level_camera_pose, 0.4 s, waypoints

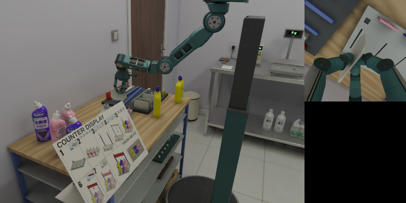R -197 561 1403, -15 99 4, -20 1 -98, 0, tips 0 -11 153, 6 3 152, -6 4 152. Base. Camera 718, 1 41 91, 100 -2 0
R451640601485599504480501402000t500500500i500500500m500500500 B500500500

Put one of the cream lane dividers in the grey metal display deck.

R448641599483599503481500402018t500524486i480482482m519483484
